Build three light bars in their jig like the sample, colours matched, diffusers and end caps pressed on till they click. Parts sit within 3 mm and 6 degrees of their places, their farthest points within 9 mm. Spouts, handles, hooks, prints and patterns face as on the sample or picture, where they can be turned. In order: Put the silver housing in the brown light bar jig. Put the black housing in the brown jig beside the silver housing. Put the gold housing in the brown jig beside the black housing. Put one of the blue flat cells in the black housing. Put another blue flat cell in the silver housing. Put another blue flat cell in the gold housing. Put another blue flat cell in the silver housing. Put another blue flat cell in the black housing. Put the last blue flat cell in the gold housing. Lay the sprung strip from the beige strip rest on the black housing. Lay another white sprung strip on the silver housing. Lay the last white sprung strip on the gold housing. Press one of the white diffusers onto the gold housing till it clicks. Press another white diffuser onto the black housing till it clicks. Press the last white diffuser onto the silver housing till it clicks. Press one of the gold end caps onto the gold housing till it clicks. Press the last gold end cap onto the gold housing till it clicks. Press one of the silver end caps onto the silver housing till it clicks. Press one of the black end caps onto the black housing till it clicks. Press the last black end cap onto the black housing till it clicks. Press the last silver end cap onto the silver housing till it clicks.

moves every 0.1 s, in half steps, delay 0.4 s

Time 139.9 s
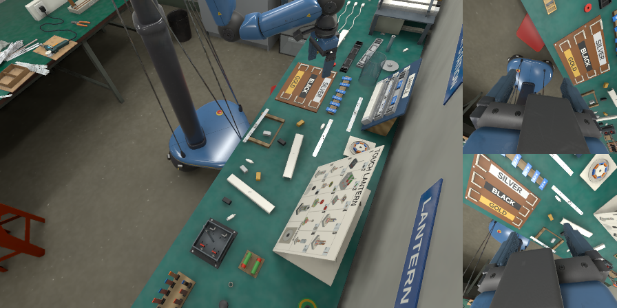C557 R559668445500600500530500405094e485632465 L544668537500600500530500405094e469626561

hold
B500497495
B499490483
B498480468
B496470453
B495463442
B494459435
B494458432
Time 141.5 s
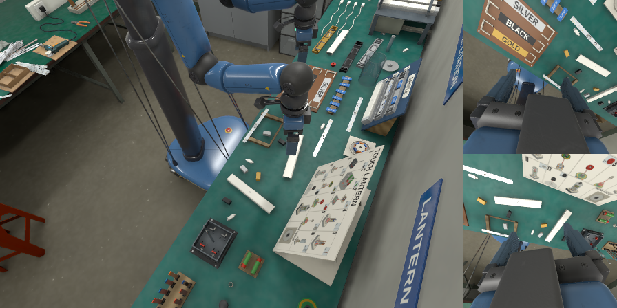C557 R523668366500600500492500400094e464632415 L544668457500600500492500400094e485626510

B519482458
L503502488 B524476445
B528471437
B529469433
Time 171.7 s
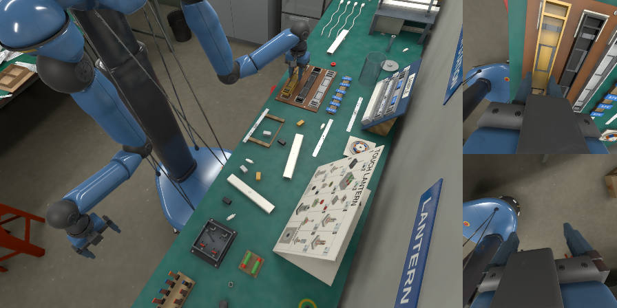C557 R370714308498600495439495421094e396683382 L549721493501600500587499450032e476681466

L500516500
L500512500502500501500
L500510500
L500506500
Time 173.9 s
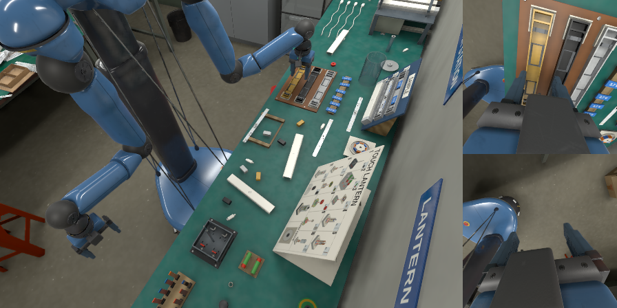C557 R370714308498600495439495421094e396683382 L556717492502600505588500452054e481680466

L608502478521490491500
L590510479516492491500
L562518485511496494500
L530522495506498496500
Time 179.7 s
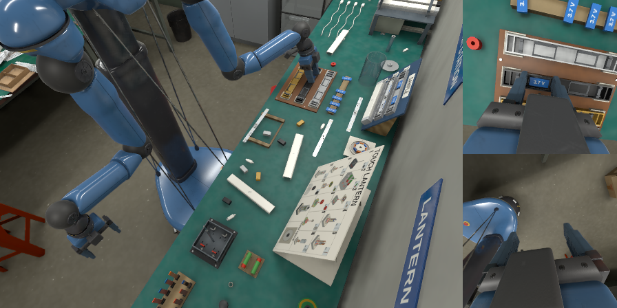C557 R370714308498600495439495421094e396683382 L571724494532593482450501413051e480680470

L520466497499476497500
L536468495496456494500
L550476494497440490500
L558486495498428489500
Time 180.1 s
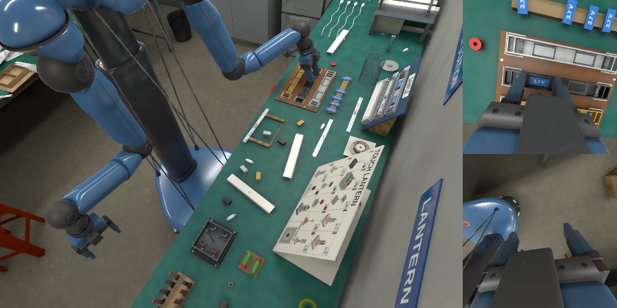C557 R370714308498600495439495421094e396683382 L571723494532593483450501413055e481680470

L560490495498424489500
L562494496501422487500
L559496497503422488500
L555498496504424489500
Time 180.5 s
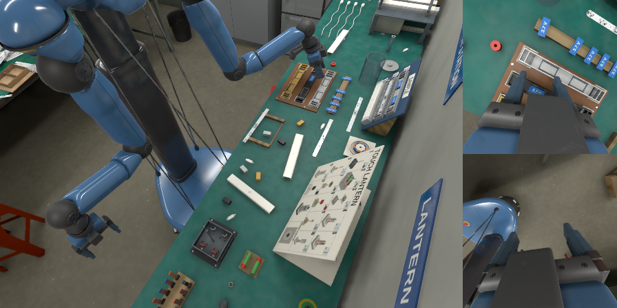C557 R370714308498600495439495421094e396683382 L580716493541591495486501401055e482680469

L553498497506426490500
L548500497506430491500
L544502498506436491500
L536504497507442494500
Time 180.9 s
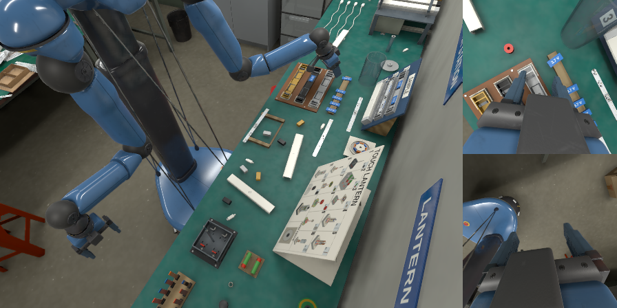C557 R370714308498600495439495421094e396683382 L593715492544587522544501410055e488678466

L529508496506450496500
L522512498504466495500
L510516497503482499500
L503514499
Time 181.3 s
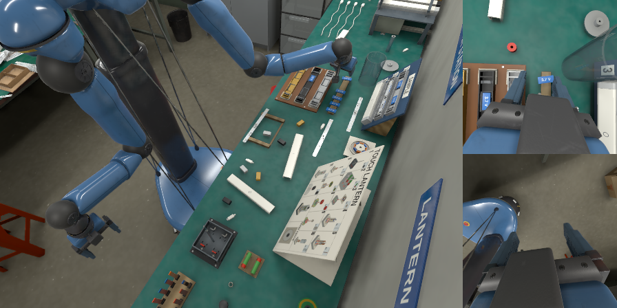C557 R370714308498600495439495421094e396683382 L603716491531583546582501443055e503672462

L500506500
hold
hold
L500500500
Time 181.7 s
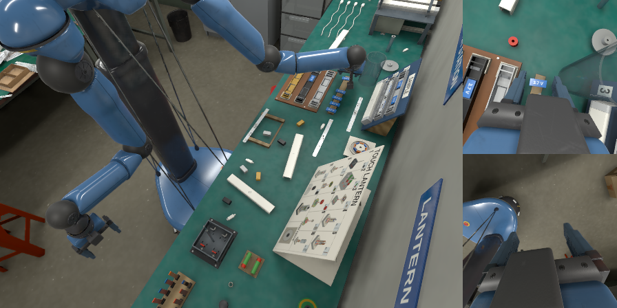C557 R370714308498600495439495421094e396683382 L607719491521581555593501463055e515665459

L500504500
L500514500
L500518500501498498500
L500520500
L500514500500500500477
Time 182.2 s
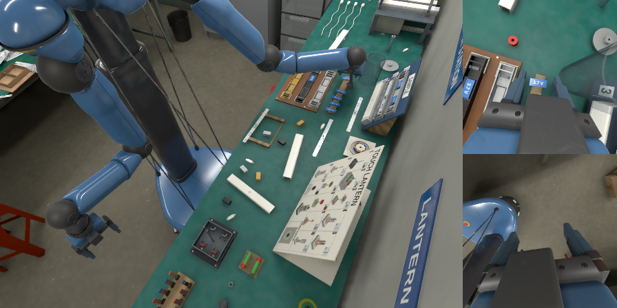C557 R370714308498600495439495421094e396683382 L607719491522581555593501462055e515664459

L499506502
hold
L500500500
hold
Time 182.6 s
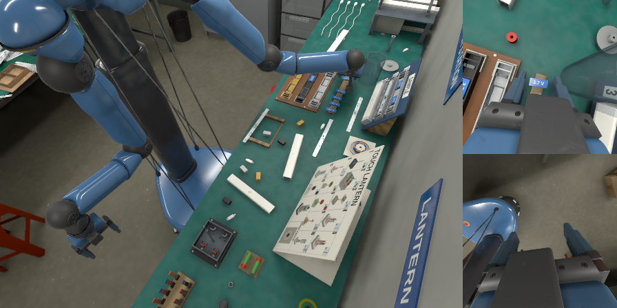C557 R370714308498600495439495421094e396683382 L607723491522581555593500463055e515664459

hold
hold
hold
L498496499
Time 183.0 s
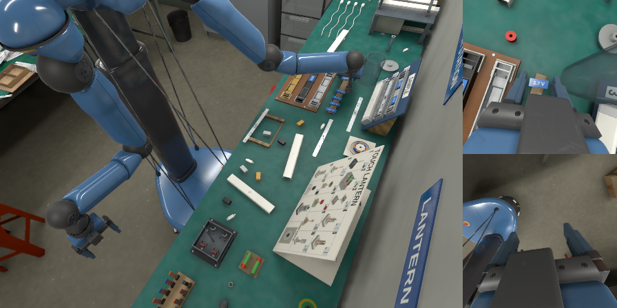C557 R370714308498600495439495421094e396683382 L607724491521581555593500463051e516664459

L495492496
L490490494
L487488490
L487486490500502500500
L491482494500508500500
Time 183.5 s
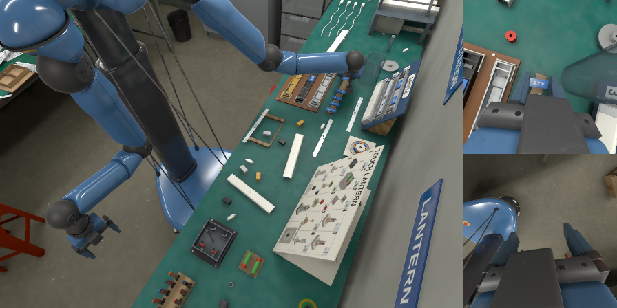C557 R370714308498600495439495421094e396683382 L607723491521581555593500463040e515664459

L494480500500522500500
L487484501500540500500
L481486499500560500500
L475490499500574500500
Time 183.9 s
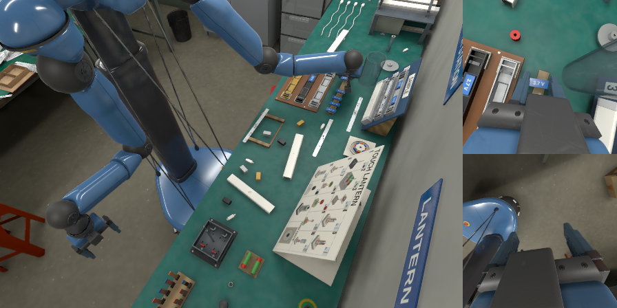C557 R370714308498600495439495421094e396683382 L605721489522581555593500463040e512666459

L469494497500584500500
L468498494500586500500
L469500492500584500500
L468500494500582500500
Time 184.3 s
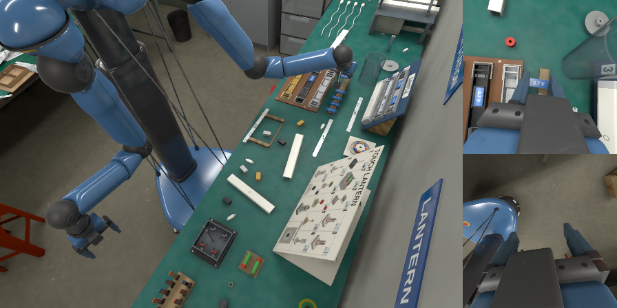C557 R370714308498600495439495421094e396683382 L602717489537581546578500437040e500673461

L466500493500578500500
L467502491500574500500
L471504493500566500500
L474506494500558500500
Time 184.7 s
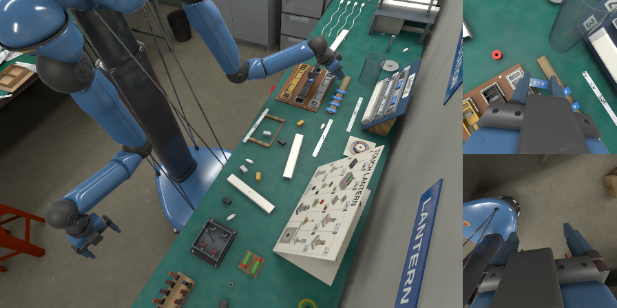C557 R370714308498600495439495421094e396683382 L595717487557581515525500403040e484680464

L480510496500544500500
L488516497500524500500
L494514498500510500500
hold
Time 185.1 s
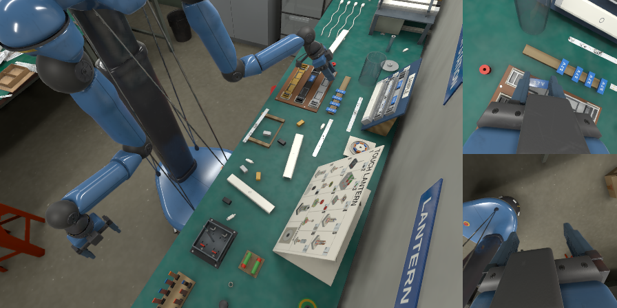C557 R370714308498600495439495421094e396683382 L588717486556581482470500404040e481680468

L500500500
hold
hold
L502504501502500501500
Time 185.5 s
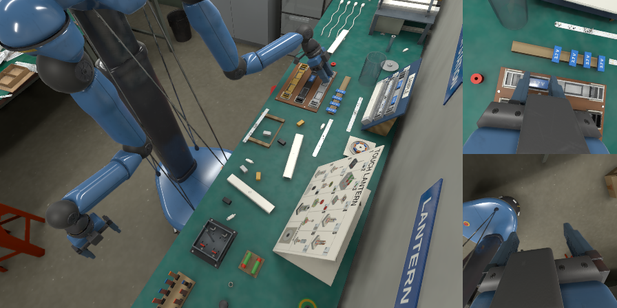C557 R370714308498600495439495421094e396683382 L585720485551581470450500413040e482680470

L501510503
L499514502
L500514500
L500510500
L500508500
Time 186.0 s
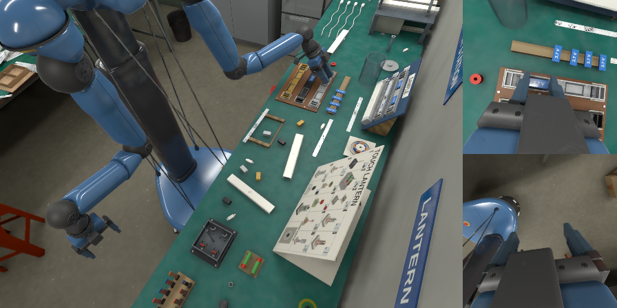C557 R370714308498600495439495421094e396683382 L585721485551581471450500413040e482680470

hold
hold
L500502500500500500515
hold
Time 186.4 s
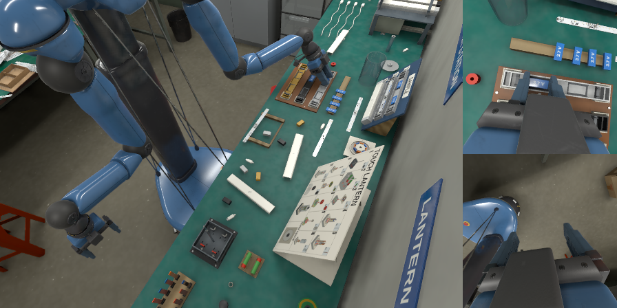C557 R370714308498600495439495421094e396683382 L585723486551581471450500413040e482680470

hold
hold
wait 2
L500496500
L500486500
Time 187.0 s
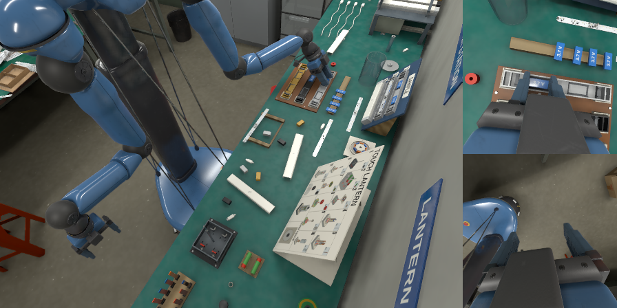C557 R370715308498600495439495421094e396683382 L585724486551581471450500413040e482680470

L500478500500496500500
L506476496501484503500
L513478490502470505500
L517484485503450508500
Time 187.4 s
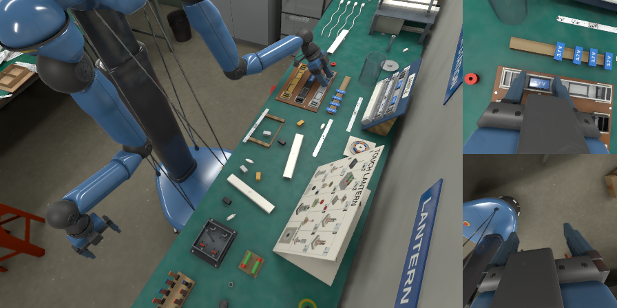C557 R370714308498600495439495421094e396683382 L585723486551581471450500413055e482680470

L520490482502434511500
L523494479500426511500
L524498477500422511500
L520502476497422512500
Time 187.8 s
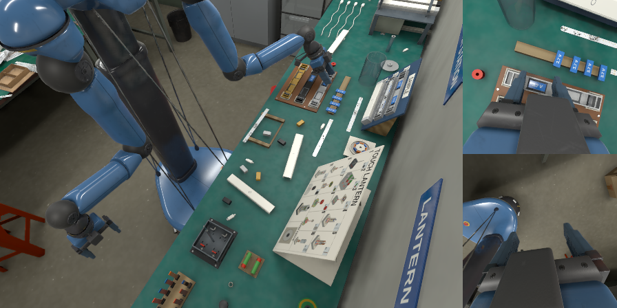C557 R370714308498600495439495421094e396683382 L587719484553583481466500406055e482680469

L518500475496424511500
L516500476496428511500
L515502478494432509500
L512504479493440506500
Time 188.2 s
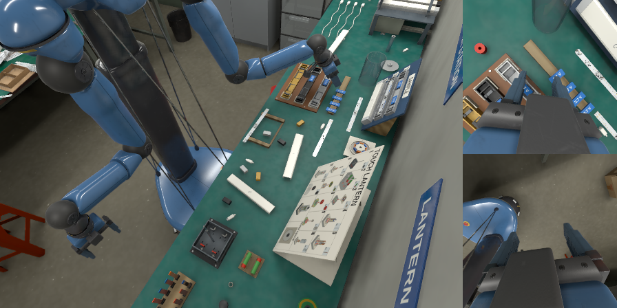C557 R370715308498600495439495421094e396683382 L591718480549587507514500401055e484679464

L510504480493448506500
L508506486494464504500
L506508491497478501500
hold
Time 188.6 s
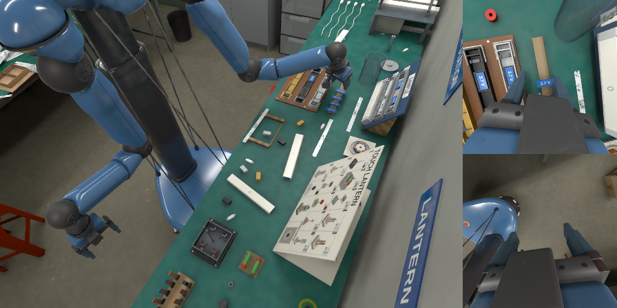C557 R370715308498600495439495421094e396683382 L595718474530591528568500427055e497675460

hold
hold
L500508500
L500518500
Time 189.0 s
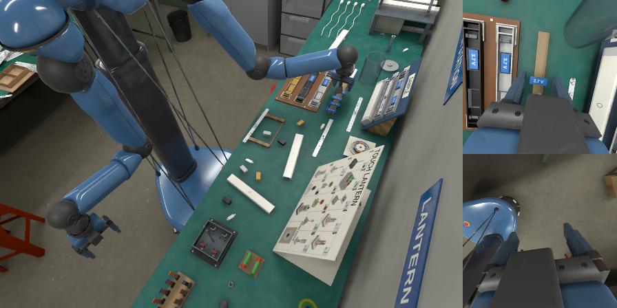C557 R370714308498600495439495421094e396683382 L597720471520593532584500445055e505671457

L500522500
L500518500498500499477
L498510499
L498504499500500500500
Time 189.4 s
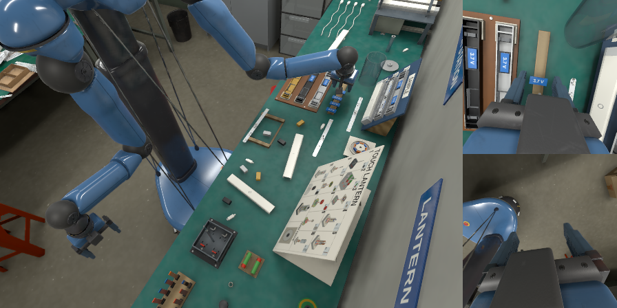C557 R370714308498600495439495421094e396683382 L597720471521593532584500445055e505671457

L500500500
hold
hold
L500498500
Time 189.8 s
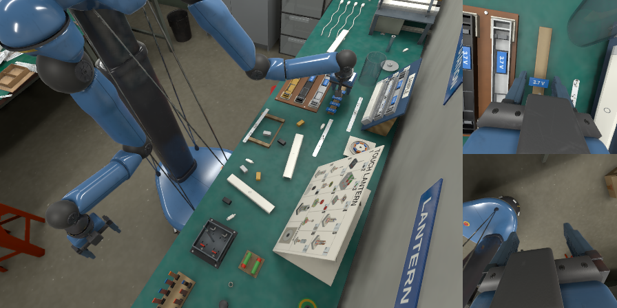C557 R370714308498600495439495421094e396683382 L597724471521593531584500445045e505671457

L500488500
L497476501500502500500
L487462510500512500500
L475454520500526500500
L456462536500548500500
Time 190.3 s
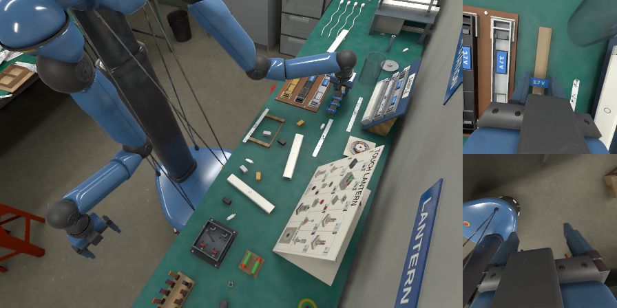C557 R370714308498600495439495421094e396683382 L597724471520593531584500445040e505671457

L440478549499568502500
L431490557499580502500
L425496559502582501500
L424500558503582499500
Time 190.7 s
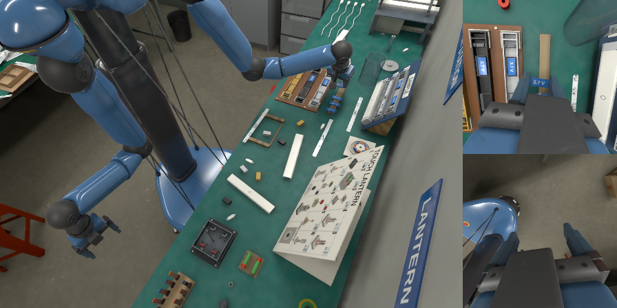C557 R370715308498600495439495421094e396683382 L593716474525593528575499433040e501673459

L425502554500582500500
L428504551500578500500
L432508548502574501500
L440518543502564501500
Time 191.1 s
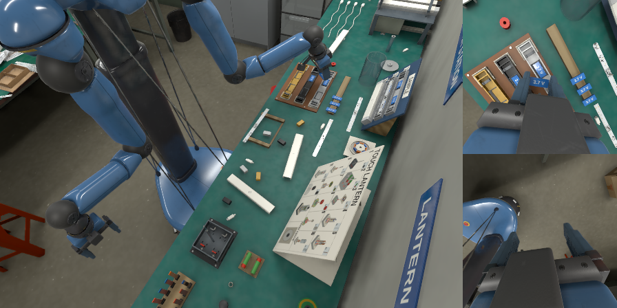C557 R370714308498600495439495421094e396683382 L577714487536593509524500403040e483680464

L453526533502550501500
L473528520502528501500
L491524507502510501500
L497516501
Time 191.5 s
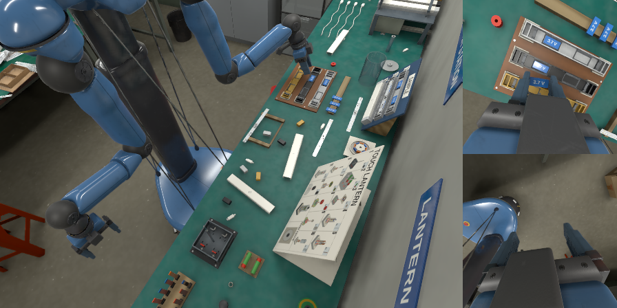C557 R370714308498600495439495421094e396683382 L563714497536593490473500404040e474682467

hold
L500500500500500500500
hold
hold
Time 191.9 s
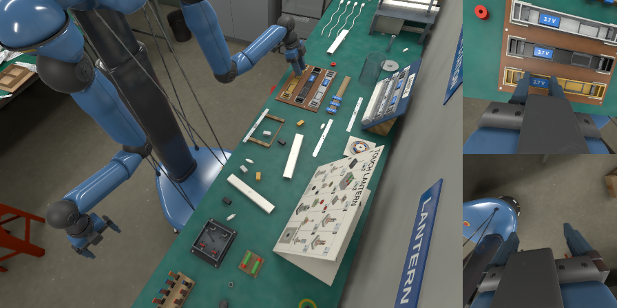C557 R370714308498600495439495421094e396683382 L556720501533593482450500413040e472682468

L500504500
L502510501
L502514501
L500514500
L499512502
L499508502
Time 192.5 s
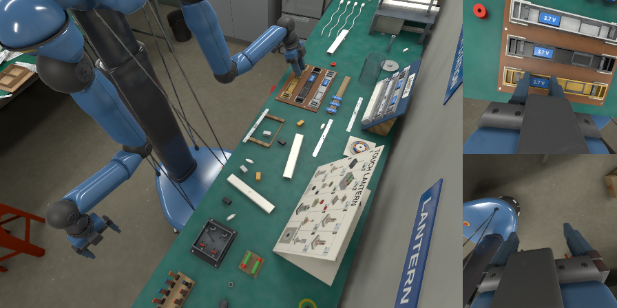C557 R370714308498600495439495421094e396683382 L556721502533593482450500413040e472682468

hold
hold
L500502500499500502515
hold
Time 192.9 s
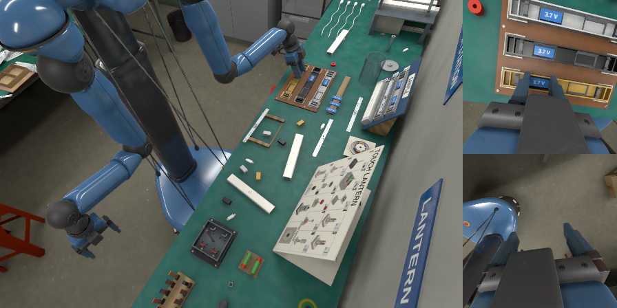C557 R370714308498600495439495421094e396683382 L557724502533593482450500413040e472682468

hold
L500502500
hold
hold
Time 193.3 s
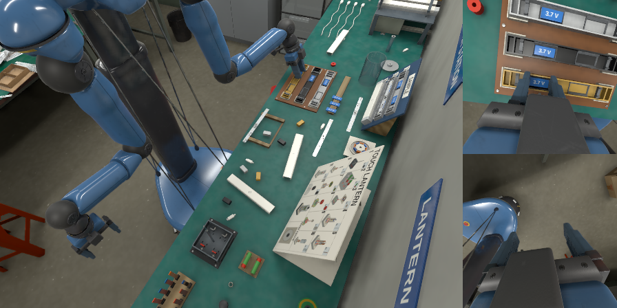C557 R370715308498600495439495421094e396683382 L557724502532593482450500413040e472682468

L500494500
L500484500
L508470490500492500500
L518458475500476500500
L531460454500456500500
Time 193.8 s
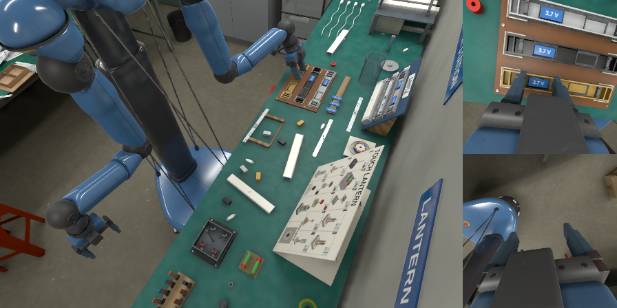C557 R370715308498600495439495421094e396683382 L556724502532593481450500413055e472682468

L546474432500436500500
L554486418500424500500
L554494416500418500500
L554498416499418497500
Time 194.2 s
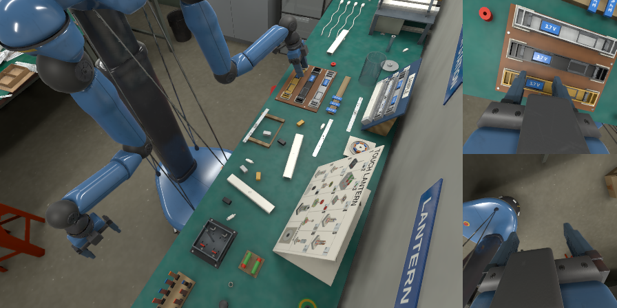C557 R370714308498600495439495421094e396683382 L559717498534593486462500407055e472682468

L554500418499420497500
L552500417498420499500
L549502418498420499500
L544506425500426500500
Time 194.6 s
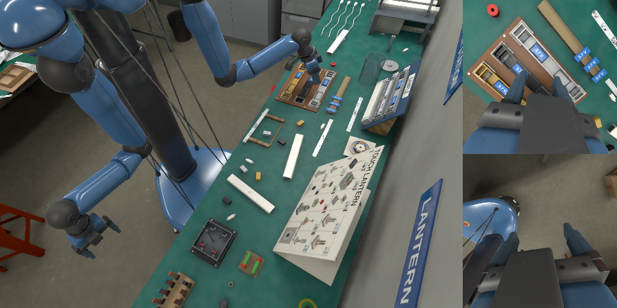C557 R370715308498600495439495421094e396683382 L571715480536593508519501402055e473682463

L536510437500440500500
L525516454498456499500
L511520477498476499500
L505518493
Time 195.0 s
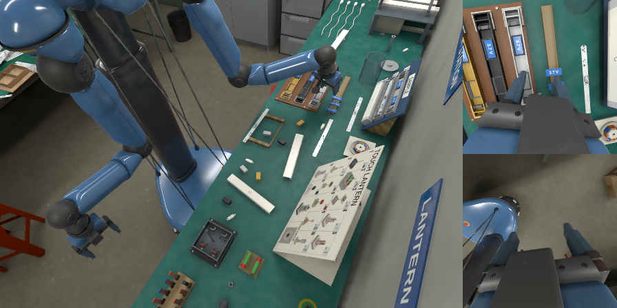C557 R370714308498600495439495421094e396683382 L582715462526593527571501430055e487679457

L501510498
hold
hold
hold
